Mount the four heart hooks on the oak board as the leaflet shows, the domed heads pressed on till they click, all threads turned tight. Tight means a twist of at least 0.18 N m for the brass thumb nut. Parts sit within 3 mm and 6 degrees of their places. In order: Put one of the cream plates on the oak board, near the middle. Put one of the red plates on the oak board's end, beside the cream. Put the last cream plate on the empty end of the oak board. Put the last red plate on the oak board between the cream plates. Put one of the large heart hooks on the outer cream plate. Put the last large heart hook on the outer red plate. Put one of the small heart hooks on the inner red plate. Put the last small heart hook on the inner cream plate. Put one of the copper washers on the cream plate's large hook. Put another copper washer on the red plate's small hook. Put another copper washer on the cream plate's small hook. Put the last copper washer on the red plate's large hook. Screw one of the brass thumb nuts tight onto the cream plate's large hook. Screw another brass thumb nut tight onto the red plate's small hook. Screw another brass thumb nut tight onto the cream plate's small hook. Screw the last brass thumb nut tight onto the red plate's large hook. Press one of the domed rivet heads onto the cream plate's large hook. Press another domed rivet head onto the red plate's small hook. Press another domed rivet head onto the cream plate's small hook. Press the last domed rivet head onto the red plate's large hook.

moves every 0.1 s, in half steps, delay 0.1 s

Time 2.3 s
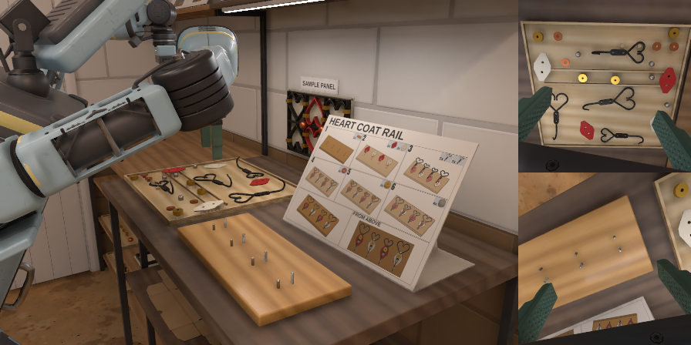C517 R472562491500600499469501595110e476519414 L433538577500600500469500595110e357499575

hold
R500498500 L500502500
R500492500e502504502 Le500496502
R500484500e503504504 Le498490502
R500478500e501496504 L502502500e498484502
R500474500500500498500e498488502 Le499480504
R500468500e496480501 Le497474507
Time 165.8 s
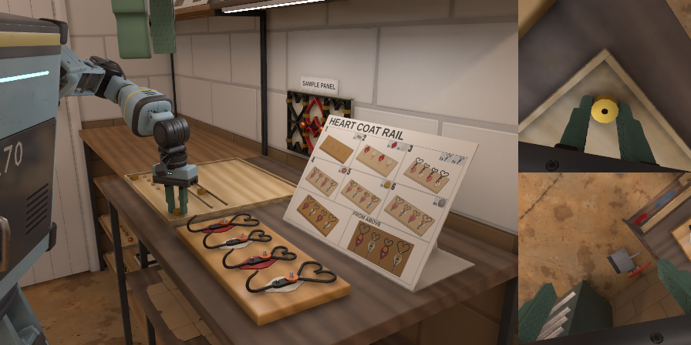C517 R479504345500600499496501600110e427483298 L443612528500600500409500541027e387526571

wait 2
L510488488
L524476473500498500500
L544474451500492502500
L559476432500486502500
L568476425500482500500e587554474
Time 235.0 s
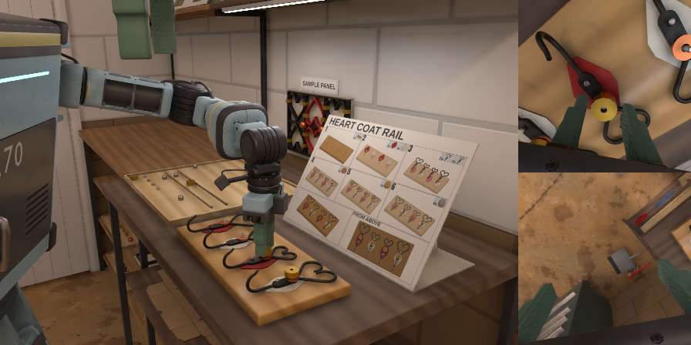C517 R479504345500600499496501600110e427484298 L501605456500600500527500596036e457539519

L500500500500492500500
L500500500500526500500
L500500500500560500500e502488502
L500500500500584500500
L500500500500592500500
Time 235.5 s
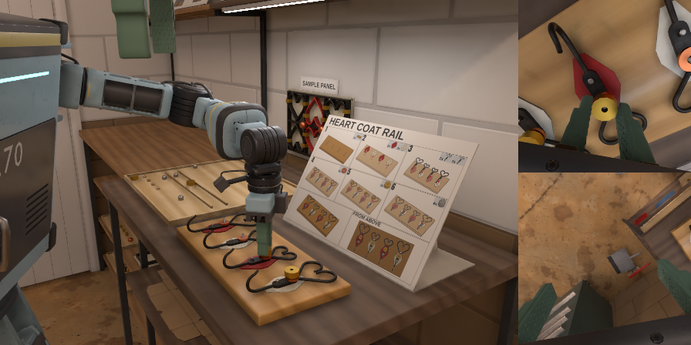C517 R479504345500600499496501600110e427483298 L501605456500600500530500595027e458538519

L500500500500594500500
L500500500500594500500e502488500
L500500500500594500500
L500500500500594500500
L500500500500594500500
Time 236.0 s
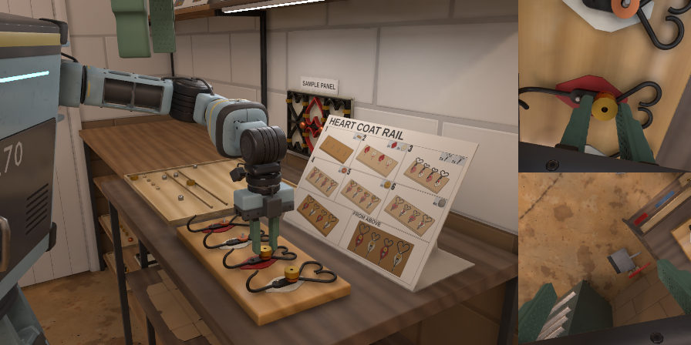C517 R479504345500600500496500600110e427483298 L501605456500600500593500537027e458536519

L500500500500594500500e504488499
L500500500500594502500
L500500500500594502500
L500498500500590500500
L500498500500576500500
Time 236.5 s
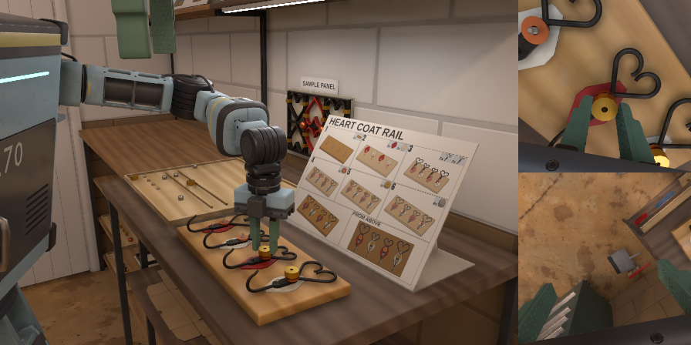C517 R479504345500600499496501600110e427483298 L501605456500600500587500450027e458534519

L500498500500562500500
L500498500500554500500e502490498
L500498500500554500500
L500498500500554500500
L500498502500550500500
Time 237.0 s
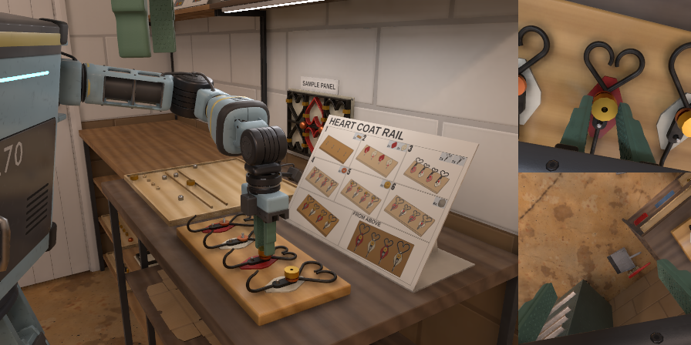C517 R479504345500600499496501600110e427483298 L501605456500600500543500410027e459533519

L500498502500538500500
L500498502502526500500
L500498500502520500500
L498498500500518500500
L498500500500518500500
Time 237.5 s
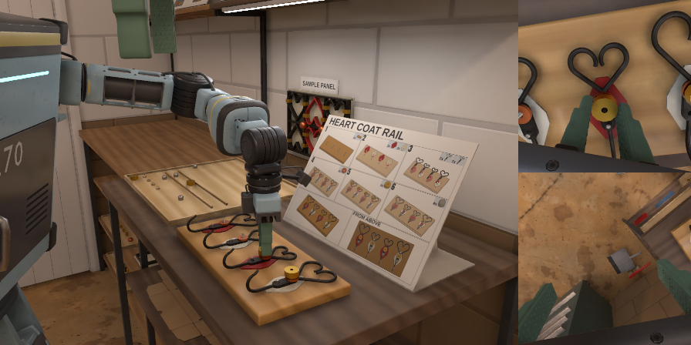C517 R479504345500600499496501600110e427483298 L501605456500600500511500401027e459533518

L500500500500520500500
L500500500500534502500e502492500
L500500500500546502500
L500500500500498500500
hold
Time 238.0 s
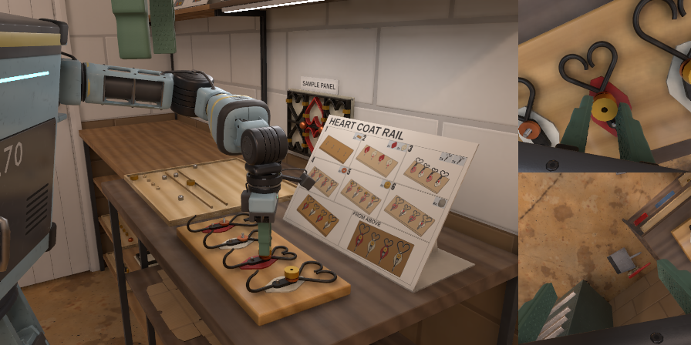C517 R479504345500600499496501600110e427483298 L501605456500600500484500401026e459532518

hold
hold
hold
L500500500500506500500
L500500500500514500500
L500500500500516500500
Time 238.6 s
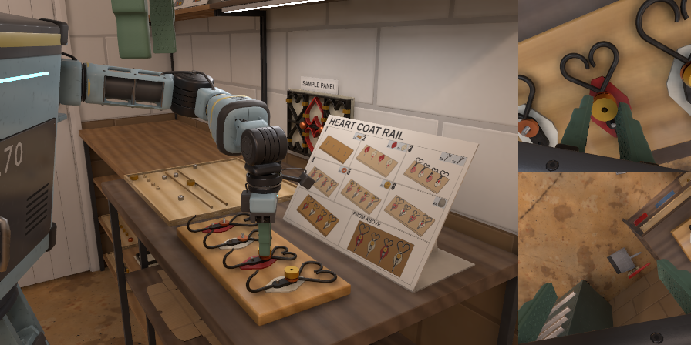C517 R479504345500600499496501600110e427483298 L501605456500600500491500400026e459532518

L500500500500514500500
L500500500500510500500
L500500500500508500500
hold
hold
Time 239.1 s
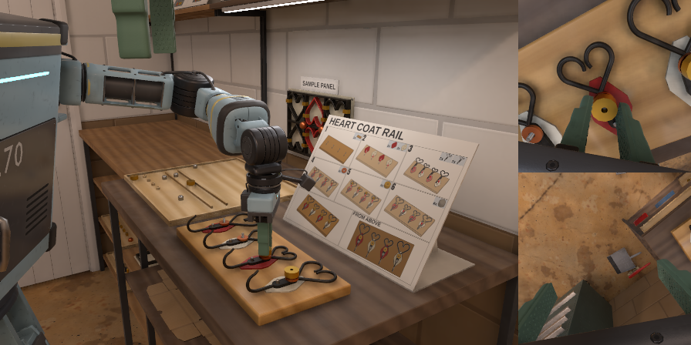C517 R479504345500600499496501600110e427483298 L501605456500600500482500402026e459532518

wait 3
L500502500
hold
hold
L500502500500506500500
L500502500500510500500
L500502500500510500500
L500502500500510500500
hold
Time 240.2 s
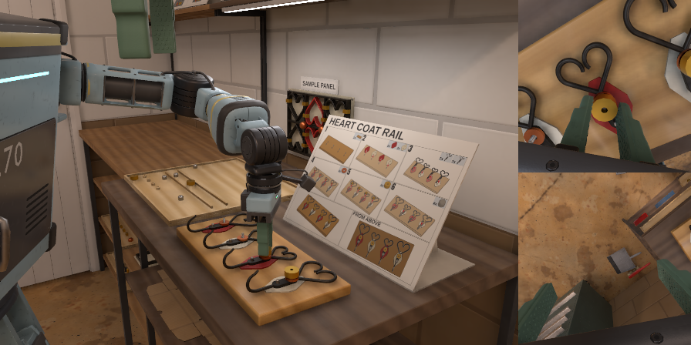C517 R479504345500600499496501600110e427483298 L501605456500600500478500402026e459532518

L500502500500506500500
hold
hold
L500502500500502500511
hold
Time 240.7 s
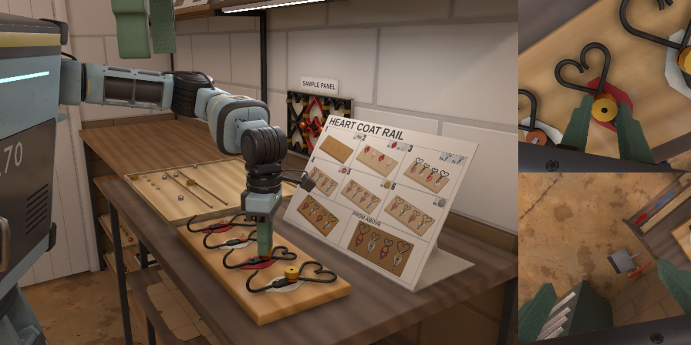C517 R479504345500600499496501600110e427483298 L501605456500600500475500403026e459532518

hold
hold
L498496502
L497482507
L493466518500496500505
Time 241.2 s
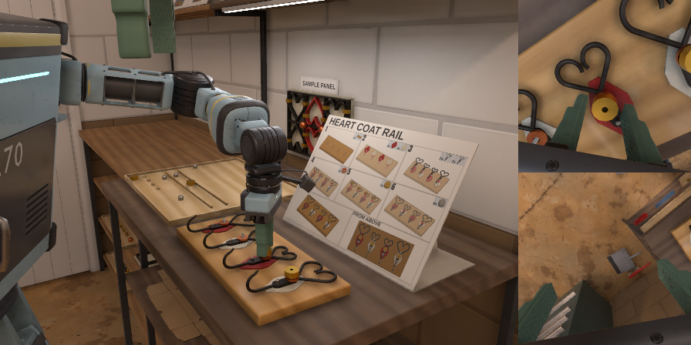C517 R479504345500600499496501600110e427483298 L501605456500600500474500403037e459532519

L480466548500478500500
L465476577500458500500
L460488591500438500500e454486582
L460498593500424500500e449490578
L461504590500420502500e444496573
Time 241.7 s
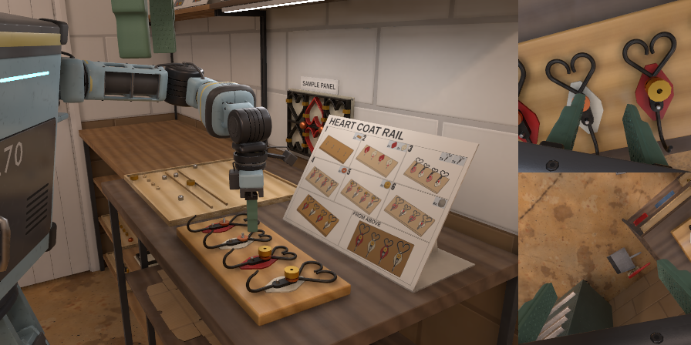C517 R479504345500600500496500600110e427483298 L493598474501600500511500401042e451528534

L461506588500418502500e439500570
L461502588500418500500e435498567
L460504591500418500500e430498563
L461504590500418500500e427498558
L461504590500418502500e426496552
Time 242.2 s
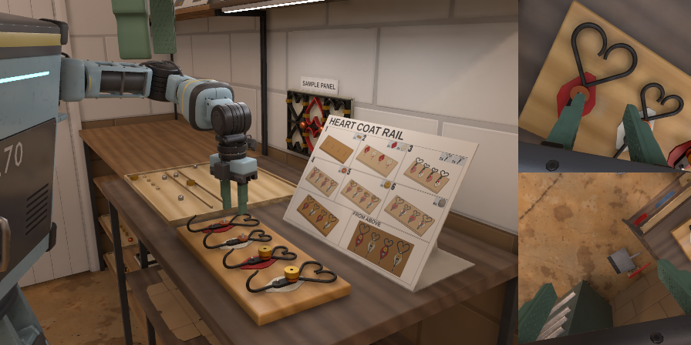C517 R479504345500600500496500600110e427484298 L482599499501600500578499438042e434527553

L460506591500420502500e423496546
L460506591500420500500e422494541
L461506590500418500500
L460508591500418502500
L461504590500418500500
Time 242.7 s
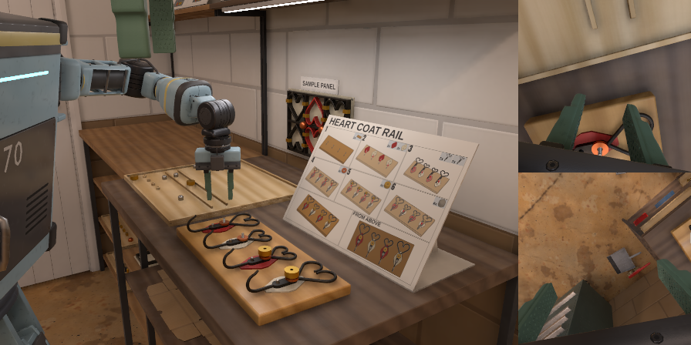C517 R479504345500600500496500600110e427483298 L471601524500600500599500511042e412526566

L461504588500420500500
L461506588500420500500
L461506590500418500500
L460506591500418500500
L461504590500420502500
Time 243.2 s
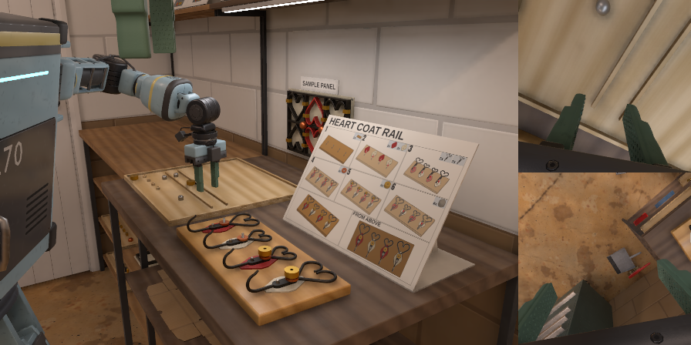C517 R479504345500600500496500600110e427483298 L460602549500600500563500578042e392523571

L461504590500420502500
L461504590500418500500
L460506591500418500500
L460506591500420500500
L461506590500424500500e469498499
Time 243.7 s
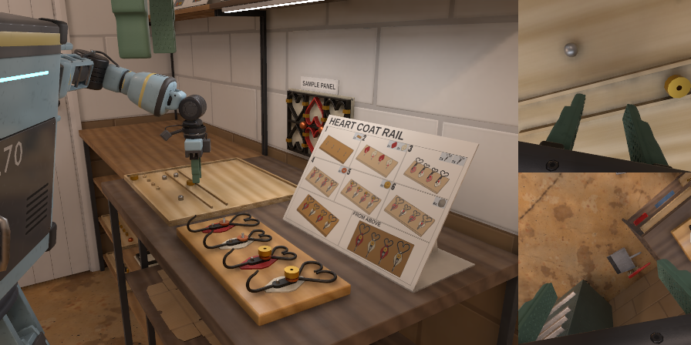C517 R479504345500600500496500600110e427483298 L449603574500600499489501599042e379520571

L463506586500432500500e475502498
L472510568502458500500
L480514546
L490510522
L497502507500500500500
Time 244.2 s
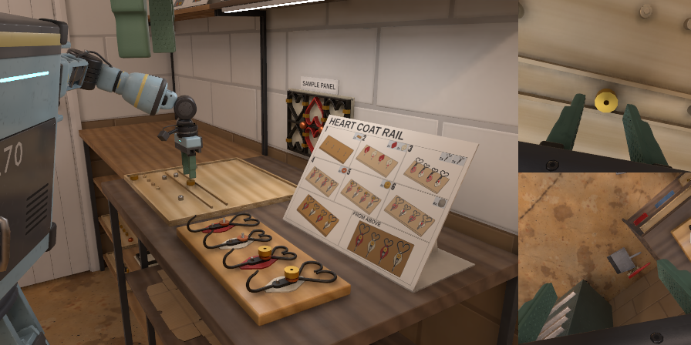C517 R479504345500600500496500600110e427483298 L442606591500600500451500587042e374520571

hold
hold
L502512502
L505524503
L504530501
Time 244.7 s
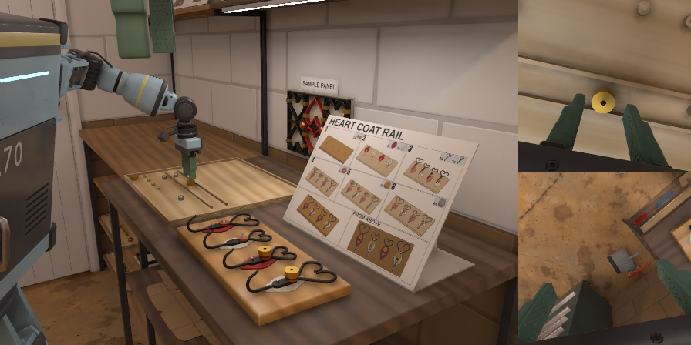C517 R479504345500600499496501600110e427483298 L442608592500600500451500587042e375520571

L502528500
L502516500
L500506500
hold
hold
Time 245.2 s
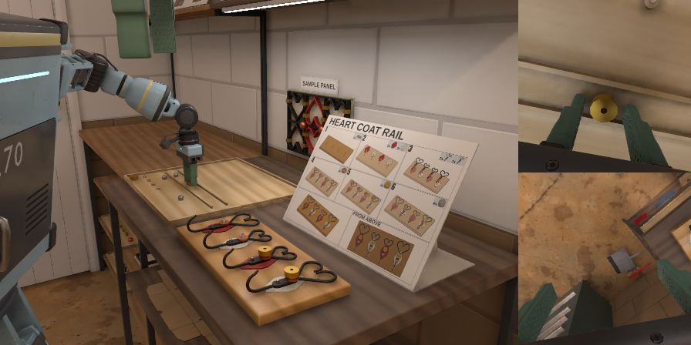C517 R479504345500600499496501600110e427483298 L442613593500600500451500587042e378521571

L500500500500500502474
hold
L500500500500500500500
L500500500
hold
hold
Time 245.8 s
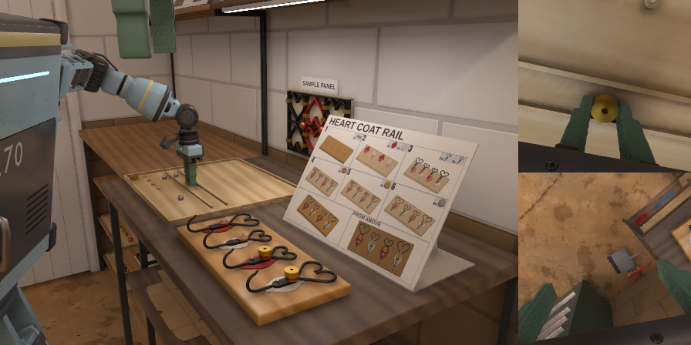C517 R479504345500600499496501600110e427483298 L442613593500600500451500587027e378521571

L508488486
L515478471500498500500
L529478446500488500500
L541484423500478500500
L549488412500472500500
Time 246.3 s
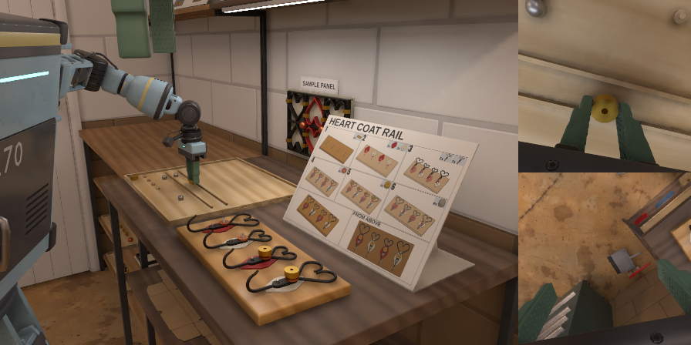C517 R479504345500600499496501600110e427483298 L447609584500600500445500584027e378521571

L549492410500468500500
L549492412500468500500
L549492412500468500500
L549492410500468500500
L549494410498468500500
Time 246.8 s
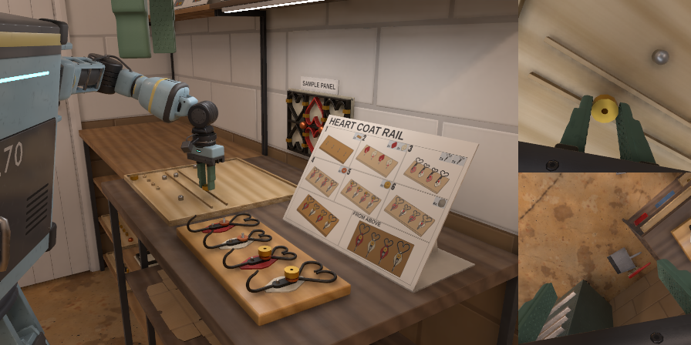C517 R479504345500600499496501600110e427483298 L459607562500600501425500566027e388523571

L549494410498468500500e567508488
L547494410500468500500e569504486
L549490410500468498500
L546494408500468500500
L544492409500468500500
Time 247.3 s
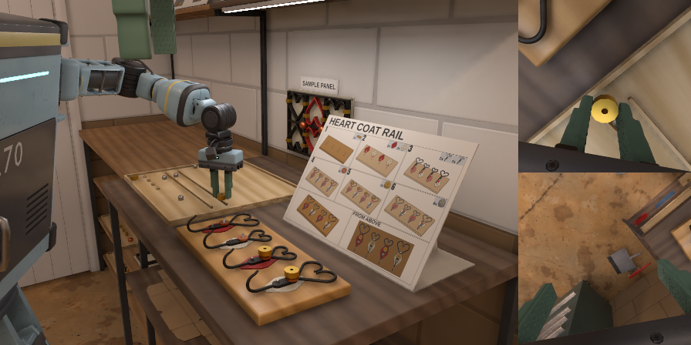C517 R479504345500600499496501600110e427483298 L474605534500600500407500538027e406526568

L540494407500468500500
L532494405500468500500
L527492402500466498500e568504461
L521494401500466498500
L516494399500468500500
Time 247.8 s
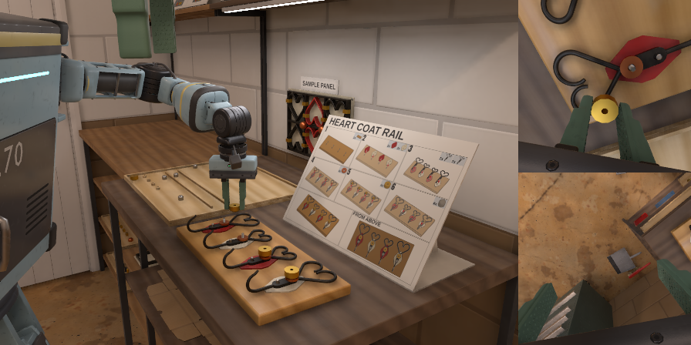C517 R479504345500600499496501600110e427483298 L483603508500600500400500507027e426529559

L512498400500470500500
L511498404500472500500
L508498423500482500500e545504455
L506498446500492500500e531500468
L503500473e515500483
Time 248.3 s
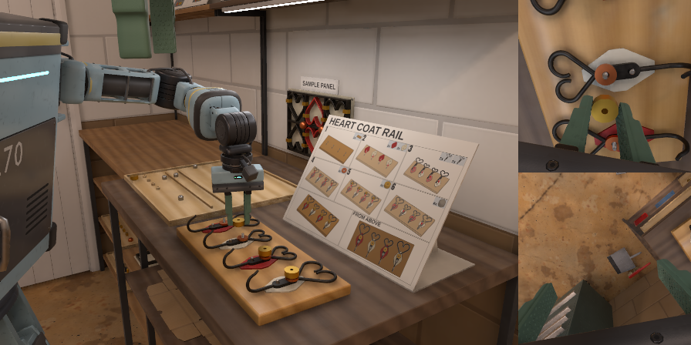C517 R479504345500600499496501600110e427483298 L486602483500600501401500485027e441532545

hold
hold
hold
hold
L502500498
L503500495
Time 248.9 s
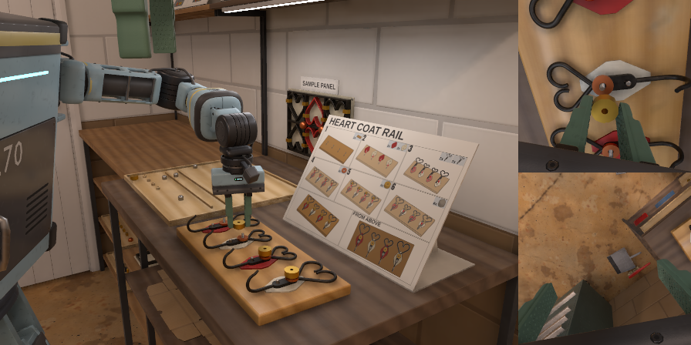C517 R479504345500600499496501600110e427483298 L486602481500600500401500484027e443532543

L503500493
L505500493
L505502493
L504502491
L504502491
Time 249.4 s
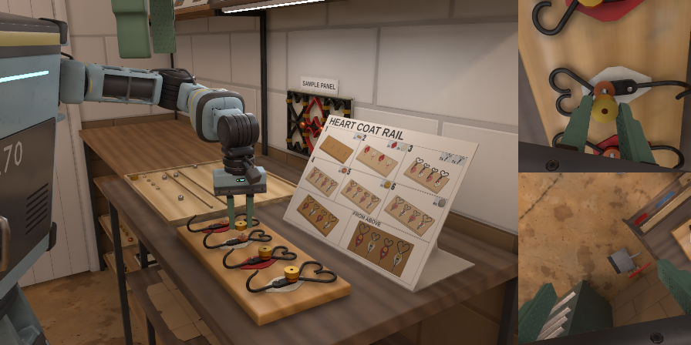C517 R479504345500600499496501600110e427483298 L488603480500600500401500484027e445532542

L505502493
L503502495
L502502498
L500504500
L500506500
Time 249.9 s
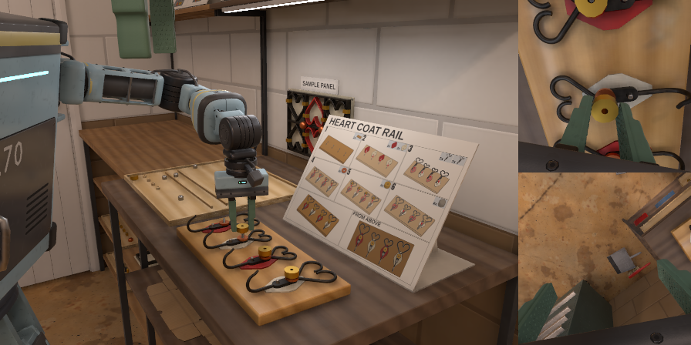C517 R479504345500600499496501600110e427483298 L489603478500600500401500484027e446533540

L500506500
L500506500
L500504500
L500504500
L500504500500498500500
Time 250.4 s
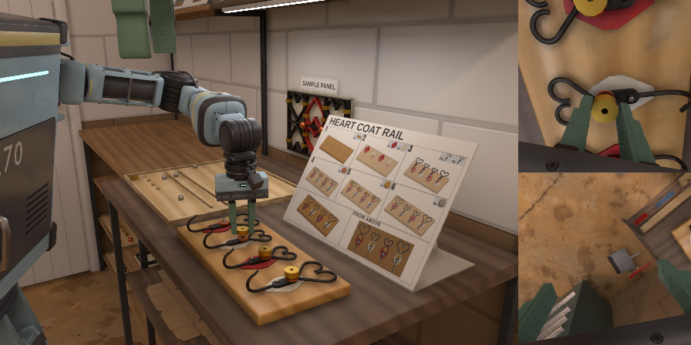C517 R479504345500600499496501600110e427483298 L488605478500600500401500484027e446533540

hold
L500502500
hold
hold
L500502500500516500500
L500502500500536500500
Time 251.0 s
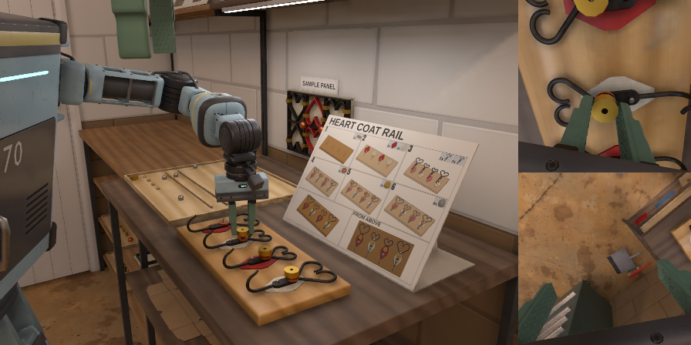C517 R479504345500600499496501600110e427483298 L488605478500600500401500485027e446534540

L500502500500568500500
L500502500500596500500e504488499
L500502500500608500500
L500502500500610500500
L500502500500608500500e502490500
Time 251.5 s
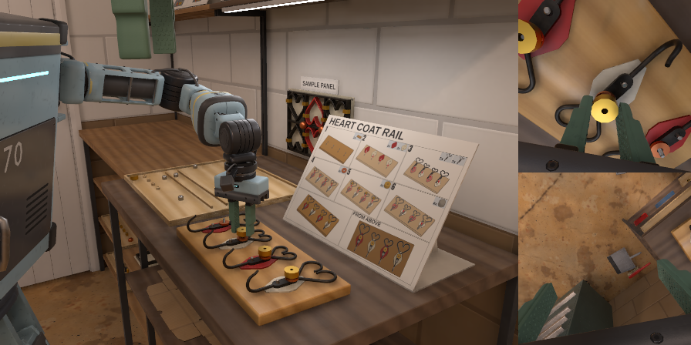C517 R479504345500600499496501600110e427483298 L489605478500600500419500559027e446532540

L500502500500608500500
L500502500500610500500
L498502500500610500500e502492500
L498502500500610502500
L498502500500608502500
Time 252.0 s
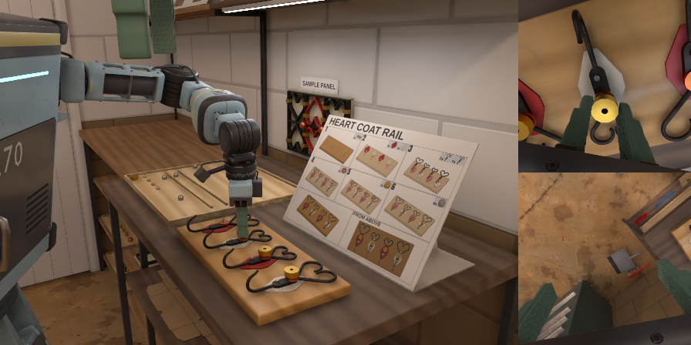C517 R479504345500600499496501600110e427483298 L489605478500600500510500600027e447530540

L498502500500608500500e502492498
L498502500500610500500
L498502500500610502500
L498502500502610502500e504492497
L498502502500610500500
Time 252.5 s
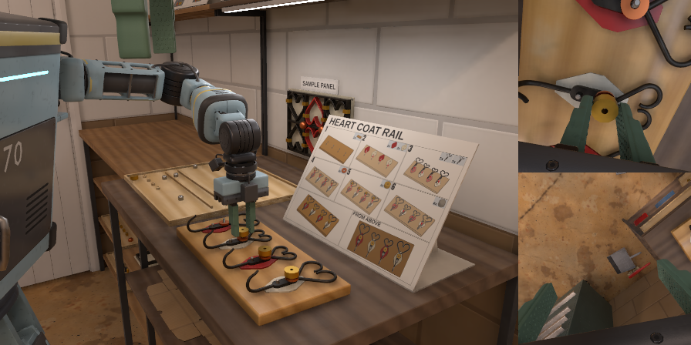C517 R479504345500600499496501600110e427483298 L489605478500600500591500542027e447528539

L498502502500608500500
L498502502502608500500e504490497
L498502502502610500500
L500502502500610500500
L500502502500608500500e502494500
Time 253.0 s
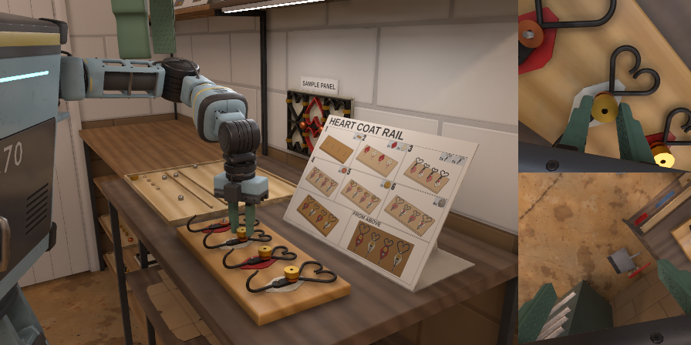C517 R479504345500600499496501600110e427483298 L488605478500600500588500452027e448526539

L500502502502608500500
L500502502502610500500
L500500502500610500500e502492498
L500500502500608500500
L500500502502608500500
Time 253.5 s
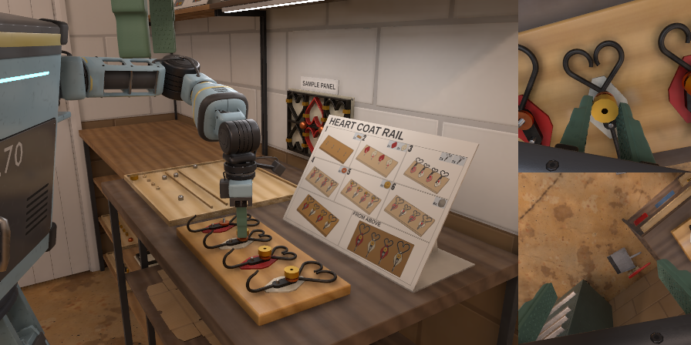C517 R479504345500600499496501600110e427483298 L488606478500600499493499400027e448524539

L500500502502604500500e502494498
L500500502500580500500
L500500502500550500500
L500500502502524500500
hold
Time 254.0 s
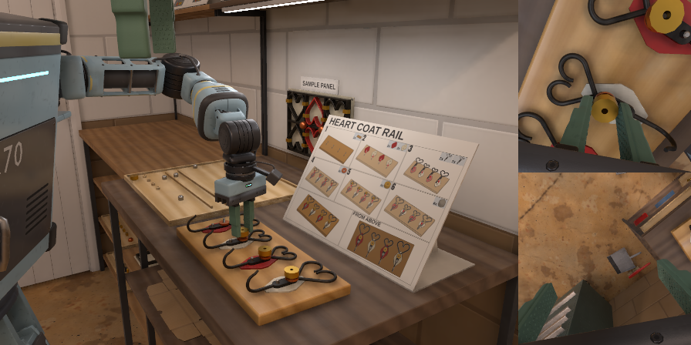C517 R479504345500600500496500600110e427483298 L488606478500600499429500430027e448523539

hold
L500500500500484500510
L502498500500464500509
L502498500500432500500e502498498
L500500500500404500500
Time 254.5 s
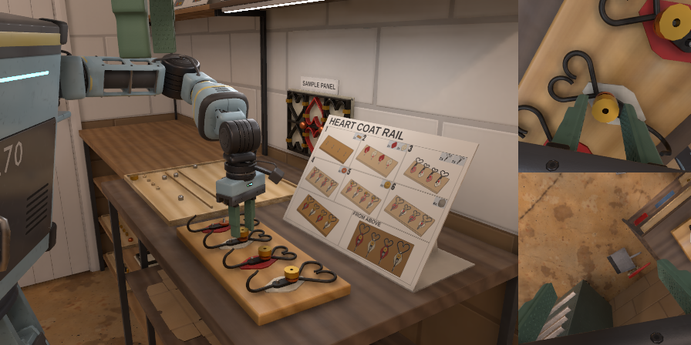C517 R479504345500600499496501600110e427483298 L489605478500600499443500418036e448523539

L500500500500394500500
L500502500500392500500e500504500
L500500500500390500500
L500500500500390500500
L498500500500390500500
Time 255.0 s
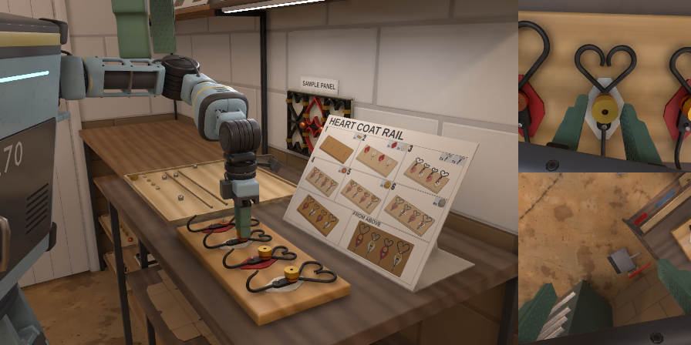C517 R479504345500600499496501600110e427483298 L489605478500600499540499408036e448524539

L500500500500390500500e500502500
L500500500500390500500
L500500500500390500500
L500500500500392500500e500506500
L500500500500392500500
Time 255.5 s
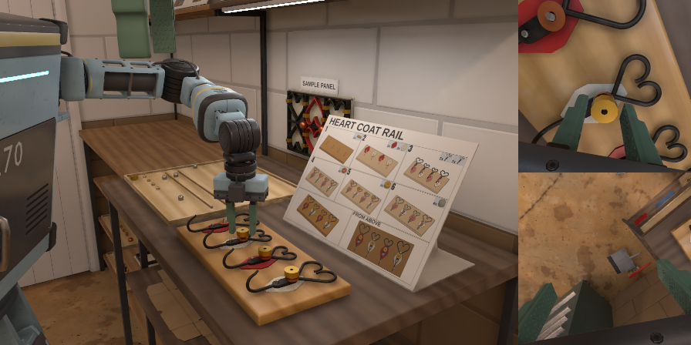C517 R479504345500600499496501600110e427483298 L488605478500600500599500488036e448526539

L500500500500390500500
L500500500500390500500e500504500
L500502500500390500500
L500500500500390500500
L500500500500390500500e498506500
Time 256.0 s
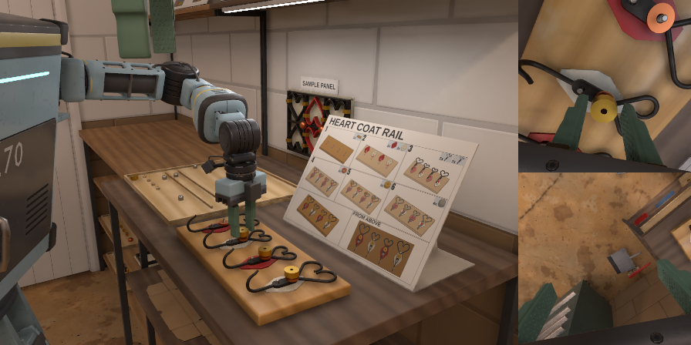C517 R479504345500600499496501600110e427483298 L489605478500600500568500573036e448528539

L500500500500392500500
L500500500500392500500
L498502500500390500500e498506502
L500500500500390498500
L500500500500390498500
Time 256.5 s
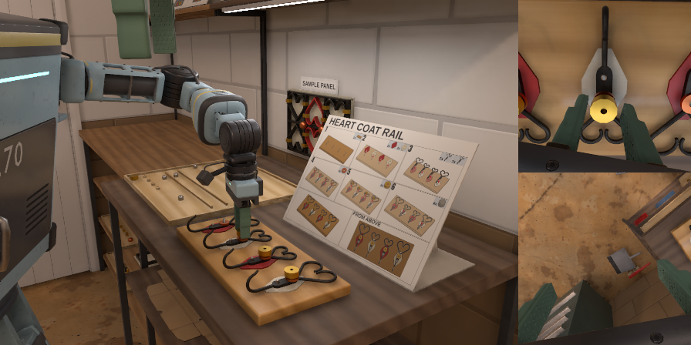C517 R479504345500600499496501600110e427483298 L488605478500600500462500592036e447530540

L500500500500390500500e496508501
L500500498500392500500
L500500498500392500500
L500502500500396500500e498506502
L500500502500420498500
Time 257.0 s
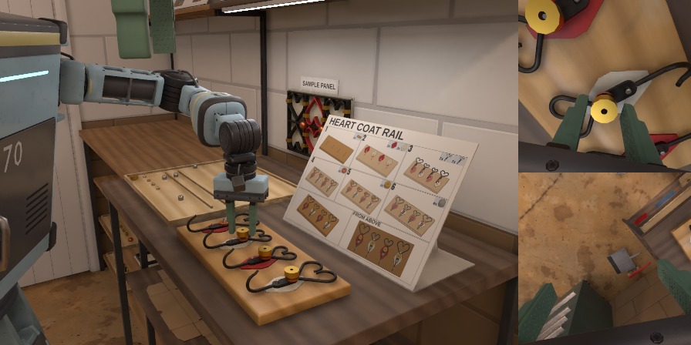C517 R479504345500600499496501600110e427483298 L488605478500600500401500514036e446533540

L500500500500454498483
L500500500500492500500
L500500500500528500500
L500500500500566500500
L500500500500596500500e504488499
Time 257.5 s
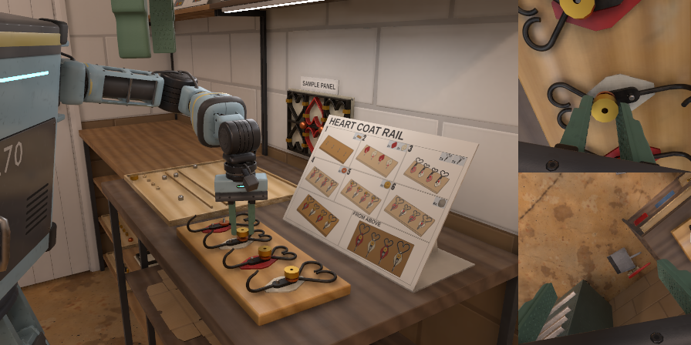C517 R479504345500600499496501600110e427483298 L488605478500600500400500501027e446533540

L500500500500608502500
L500500500500610502500
L500500500500610500500e502490498
L498500500500610500500
L498500500500610502490
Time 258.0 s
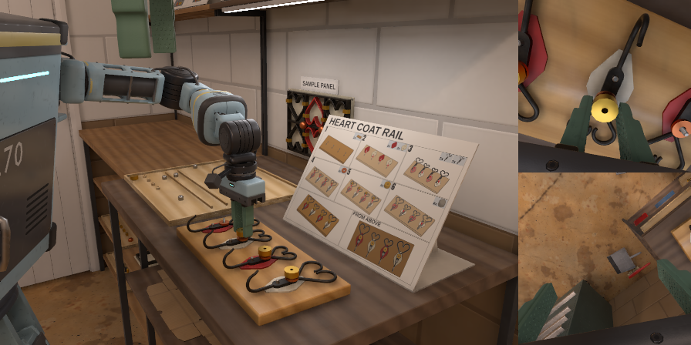C517 R479504345500600500496500600110e427483298 L489605478500600500449500586027e447531540

L498500500500610502500e504490499
L498500500500610500500
L498498500502610500500
L498498502502610500500e502490498
L498498502500610500500
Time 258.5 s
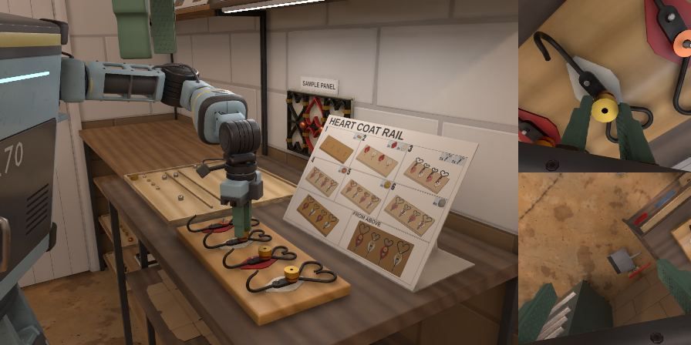C517 R479504345500600499496501600110e427483298 L489606478500600500549500587027e447529540

L498498502502610502500
L498498502502610500500e504490497
L498498502500610500500
L498498502500610500500
L501498504502610500500e504490497
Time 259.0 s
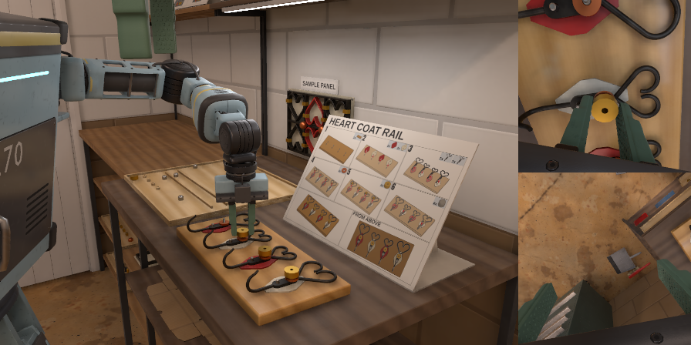C517 R479504345500600499496501600110e427483298 L488606478500600499600500502027e448527539

L501498504502610500500
L501498504502610500500
L501498504500610500500e502490498
L500498502500610500500
L502498502502610500500
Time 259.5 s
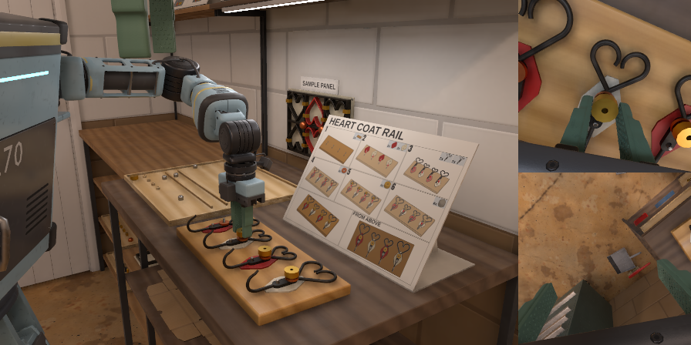C517 R479504345500600500496500600110e427483298 L488606478500600499551500414027e448525539

L502498502502610500500e502492498
L502498502500610500500
L502498502500610500500
L502498502500604500500e502492500
L502498502500578498500
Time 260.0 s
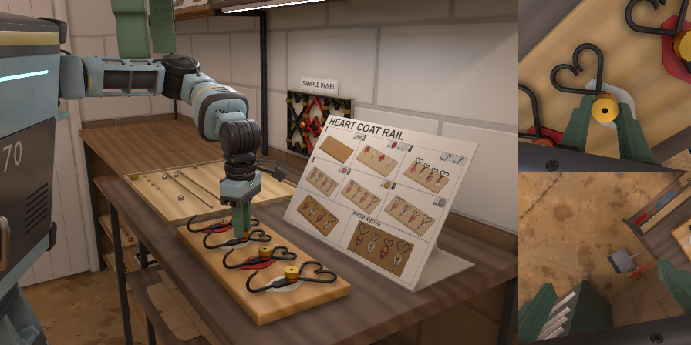C517 R479504345500600499496501600110e427483298 L488606478499600500452500412027e448524538

L502498500500548498500
L502498500500524500500
hold
hold
L502498500500484500510
